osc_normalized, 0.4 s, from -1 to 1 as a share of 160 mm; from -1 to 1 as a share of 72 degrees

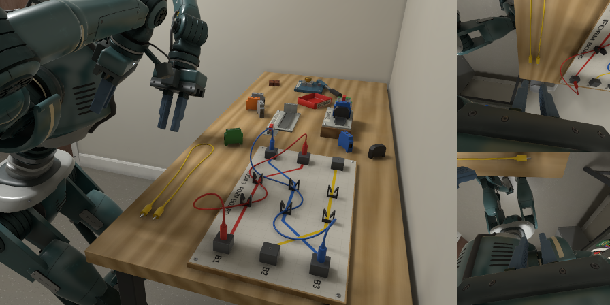R 209 -161 249, -50 -3 -86, 5 -100 1, 23. L 324 -93 184, -16 -48 -86, 95 -31 0, 22. Base. Camera 538 -828 498, -10 89 -45, 99 12 1

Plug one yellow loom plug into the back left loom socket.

[0.000, 0.000, 0.000, 0.000, 0.000, 0.000, 0.58, 0.000, 0.000, 0.000, 0.000, 0.000, 0.000, 0.61, -0.204, -0.343, 0.080]
